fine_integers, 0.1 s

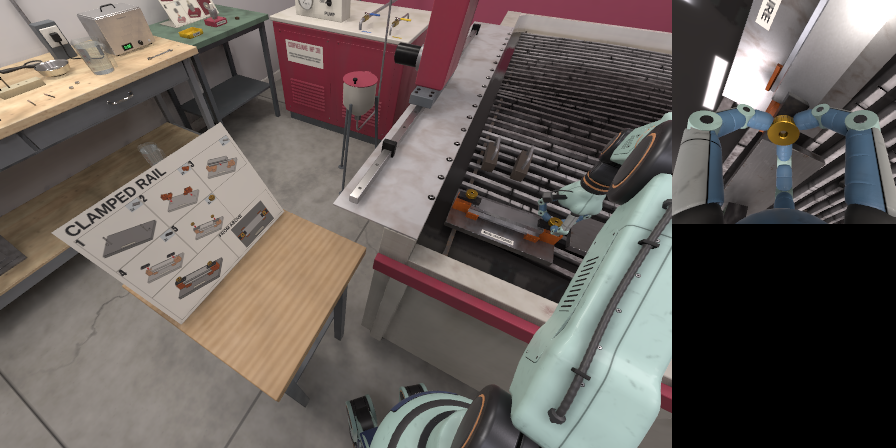R 366 -502 923, 0 0 -100, 75 -66 0, 25, tips 0 -21 131, 18 9 131, -17 10 132. Base. Head -12 52. Camera 47 194 1512, 60 -13 -79, -21 -98 0
36619,-50166,92260,28591,12995,21,2519,0,-2132,13143,1808,940,13144,-1722,1037,13155,0,0,0,-2093,9065

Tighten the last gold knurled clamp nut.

36630,-50157,92368,30955,5287,16,1041,0,-1257,12635,506,338,12342,-415,220,12241,-5,-3,1,-2093,9044
